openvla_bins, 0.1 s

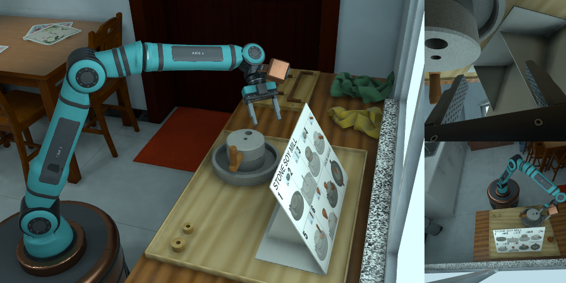R 182 -75 1541, 23 95 -21, 97 -20 15, 72. Camera 1759, -7 -83 -56

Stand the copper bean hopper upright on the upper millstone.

146 131 135 131 132 131 182
